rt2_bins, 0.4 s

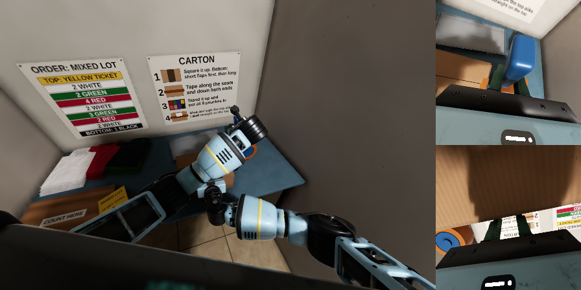R 500 122 118, 91 36 -22, -37 93 0, 30. L 619 3 266, 75 19 -63, 36 -92 15, 22. Base. Head 9 41. Camera 95 12 649, 74 11 -66, 15 -99 0

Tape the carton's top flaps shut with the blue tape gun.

0 128 128 128 128 128 128 185 129 128 129 128 128 128 255 128 128 128 128 128
